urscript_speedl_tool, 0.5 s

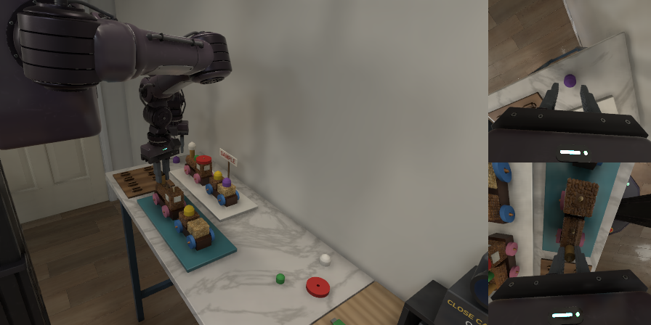R -241 504 919, 0 100 0, -65 0 -76, 18. L -262 546 1239, 0 100 1, 100 0 9, 41. Base. Camera 604, 2 43 90, 100 -4 0

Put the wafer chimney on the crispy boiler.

speedl(in_tool([-0.001, -0.001, 0.000, 0.00, 0.00, 0.00]), a=5) # right
rq_move(175) # right
speedl(in_tool([0.001, 0.004, 0.073, 0.01, -0.01, 0.01]), a=5) # left
rq_move(172) # left
set_base([0.000, 0.000, 0.000])
